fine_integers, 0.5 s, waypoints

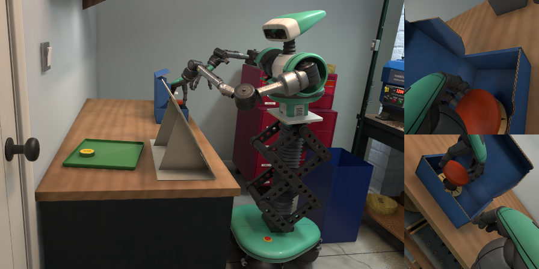R 420 -282 995, 2 -6 -100, 94 35 0, 96, tips 15 -12 123, 21 105 125, 4 106 126, -13 107 122, -28 103 103. L 576 -124 946, 5 5 -100, -68 73 1, 77, tips 15 -2 125, 20 -94 125, 3 -94 125, -13 -87 122, -28 -89 109. Base. Camera 795 1657 1303, -19 -94 -28, -98 18 8
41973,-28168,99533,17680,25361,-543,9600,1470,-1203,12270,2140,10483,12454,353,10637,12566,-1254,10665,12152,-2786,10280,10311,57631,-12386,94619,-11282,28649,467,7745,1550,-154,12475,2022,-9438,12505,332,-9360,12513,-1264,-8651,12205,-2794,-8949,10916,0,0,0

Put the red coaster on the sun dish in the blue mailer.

41944,-28098,99595,17680,25362,-546,9545,1468,-1231,12359,2149,10606,12441,356,10633,12571,-1257,10648,12156,-2834,10421,10171,59628,-12142,88933,-11203,28713,470,6272,1811,-5287,11389,1941,-5968,12207,394,-7516,12308,-1145,-8090,12183,-2785,-8949,10923,3,10,0
